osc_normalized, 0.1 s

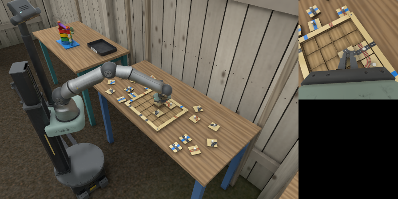R 675 -87 838, 0 56 -83, 100 -1 0, 10. Base. Camera 285 -1169 1809, 22 74 -64, 96 -28 0

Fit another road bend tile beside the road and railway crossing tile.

[0.004, -0.007, -0.020, 0.000, 0.000, 0.000, 0.99, 0.000, 0.000, 0.000]
